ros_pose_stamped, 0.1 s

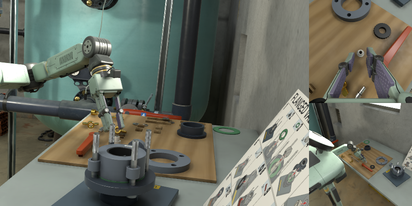R 615 79 63, 37 -44 -82, -77 -64 0, 28. Base. Camera 836 -1078 376, -9 97 -20, 99 11 8
pose: {position: {x: 0.6149, y: 0.0788, z: 0.0632}, orientation: {x: 0.864, y: -0.403, z: 0.273, w: 0.128}}
gripper: {position: 0.0281}
base: {forward: 0.0000, left: 0.0000, turn_left: 0.000}

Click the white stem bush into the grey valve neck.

pose: {position: {x: 0.6192, y: 0.0731, z: 0.0432}, orientation: {x: 0.864, y: -0.403, z: 0.273, w: 0.128}}
